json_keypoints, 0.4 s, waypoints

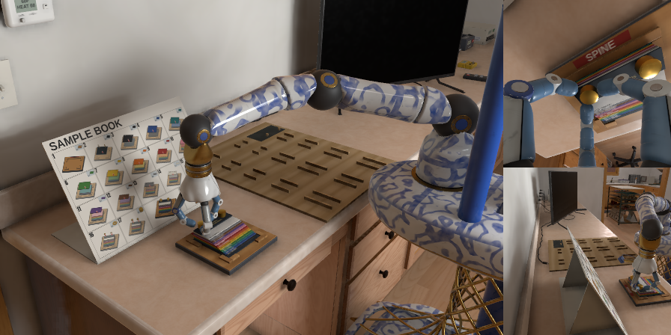R 442 512 809, 1 -1 -100, -86 -51 0, 27, tips 0 -21 133, 19 11 133, -19 11 132. Base. Camera -312 1235 1492, 57 -69 -45, -77 -64 1
{"arm": {"points": [441.3, 512.7, 928.6, 462.4, 524.0, 808.6, 421.5, 499.9, 808.5], "thumb": [0.0, -21.3, 132.7], "index": [19.2, 11.0, 132.7], "middle": [-19.0, 10.6, 132.4]}, "base": [0.0, 0.0, 0.000]}

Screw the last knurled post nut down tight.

{"arm": {"points": [441.4, 512.6, 928.5, 459.9, 524.6, 808.5, 424.2, 499.2, 808.4], "thumb": [0.0, -18.3, 132.7], "index": [16.2, 10.0, 132.7], "middle": [-17.0, 9.6, 132.4]}}
